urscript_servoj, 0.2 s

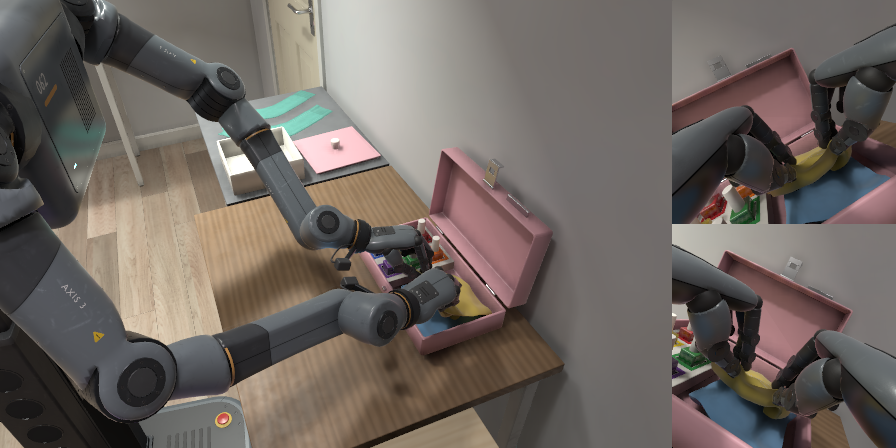R joints 17 23 -38 71 9 -6 35, 655 -102 85, 39 36 -85, 84 23 49, 0, tips 16 40 124, 24 53 126, 6 54 122, -14 43 56. L joints 50 21 -96 61 -29 -47 138, 647 -34 84, 47 -23 -85, -88 -5 -47, 0, tips 17 -39 124, 24 -52 125, 6 -51 124, -14 -43 56. Torso joints 792. Base. Camera 378 -701 793, 12 77 -63, 98 -19 -5
servoj([0.2904, 0.3952, -0.6550, 1.2460, 0.1540, -0.0997, 0.6094]) # right
rq_move(255) # right
set_thumb([0.016, 0.040, 0.124]) # right
set_index([0.024, 0.053, 0.126]) # right
set_middle([0.006, 0.054, 0.122]) # right
set_ring([-0.014, 0.043, 0.056]) # right
servoj([0.8734, 0.3714, -1.6675, 1.0638, -0.5089, -0.8122, 2.4091]) # left
rq_move(255) # left
set_thumb([0.017, -0.039, 0.124]) # left
set_index([0.024, -0.052, 0.125]) # left
set_middle([0.006, -0.051, 0.124]) # left
set_ring([-0.014, -0.043, 0.056]) # left
set_torso([0.792])
set_base([0.000, 0.000, 0.0000])

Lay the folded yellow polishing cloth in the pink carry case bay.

servoj([0.2586, 0.3693, -0.6395, 1.2088, 0.1355, -0.0454, 0.5816]) # right
rq_move(254) # right
set_thumb([0.021, 0.071, 0.108]) # right
set_index([0.022, 0.032, 0.116]) # right
set_middle([0.006, 0.046, 0.117]) # right
set_ring([-0.013, 0.042, 0.056]) # right
servoj([0.8552, 0.3436, -1.7062, 1.0176, -0.5508, -0.8270, 2.4669]) # left
set_thumb([0.021, -0.070, 0.108]) # left
set_index([0.022, -0.033, 0.116]) # left
set_middle([0.006, -0.037, 0.116]) # left
set_ring([-0.013, -0.042, 0.057]) # left
set_base([0.000, 0.000, 0.0002])
